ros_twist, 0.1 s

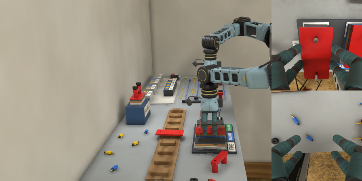R 384 -226 133, 0 0 -100, -4 -100 0, 61, tips 19 -38 131, 19 39 131, -19 38 131, -19 -39 131. L 391 294 79, 0 0 -100, -2 -100 0, 50, tips 19 32 130, 19 -34 131, -19 -34 131, -19 33 131. Base. Camera 386 1715 596, 19 -95 -24, -98 -18 -6

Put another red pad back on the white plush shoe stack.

right_twist: {linear: {x: 0.000, y: 0.000, z: 0.000}, angular: {x: 0.00, y: 0.00, z: 0.00}}
right_gripper: {position: 0.061}
right_thumb: {thumb_x: 0.000, thumb_y: 0.000, thumb_z: 0.000}
right_index: {index_x: 0.000, index_y: 0.000, index_z: 0.000}
right_middle: {middle_x: 0.000, middle_y: 0.000, middle_z: 0.000}
right_ring: {ring_x: 0.000, ring_y: 0.000, ring_z: 0.000}
left_twist: {linear: {x: -0.004, y: -0.002, z: -0.080}, angular: {x: 0.00, y: 0.00, z: 0.00}}
left_gripper: {position: 0.036}
left_thumb: {thumb_x: 0.000, thumb_y: 0.000, thumb_z: 0.000}
left_index: {index_x: 0.000, index_y: 0.000, index_z: 0.000}
left_middle: {middle_x: 0.000, middle_y: 0.000, middle_z: 0.000}
left_ring: {ring_x: 0.000, ring_y: 0.000, ring_z: 0.000}
cmd_vel: {linear: {x: 0.000, y: 0.000}, angular: {z: 0.00}}
